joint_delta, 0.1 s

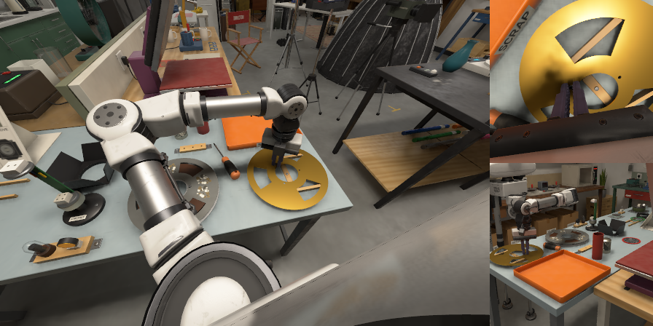R joints -22 106 82 121 72 88 -61, 547 -262 29, 0 0 -100, -63 -78 0, 8. Torso joints 527. Base. Camera 242 -28 455, 61 -23 -76, -36 -93 0

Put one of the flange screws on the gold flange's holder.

R500500500500500500500514 B500500500
